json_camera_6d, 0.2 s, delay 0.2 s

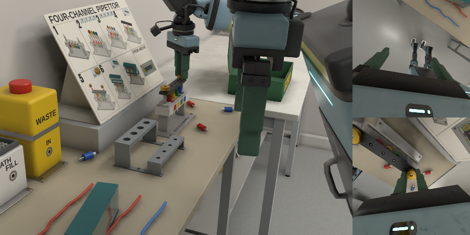R 16 -134 1276, -3 92 38, -51 -34 79, 24. L 78 3 467, -4 92 38, 10 -37 92, 110. Base. Camera 502, 4 -92 -38
{"right": {"position": [0.016, -0.134, 1.276], "rotation": [-0.862, 0.170, -0.477, -0.505, -0.344, 0.792], "gripper": 0.024}, "left": {"position": [0.078, 0.003, 0.467], "rotation": [-0.994, -0.075, 0.080, 0.103, -0.374, 0.922], "gripper": 0.110}, "base": [0.000, 0.000, 0.000]}

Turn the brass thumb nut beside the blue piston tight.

{"right": {"position": [0.017, -0.134, 1.276], "rotation": [-0.868, 0.167, -0.468, -0.496, -0.345, 0.797], "gripper": 0.043}, "left": {"position": [0.078, 0.003, 0.467], "rotation": [-0.994, -0.075, 0.081, 0.103, -0.374, 0.922], "gripper": 0.110}, "base": [0.000, 0.000, 0.000]}
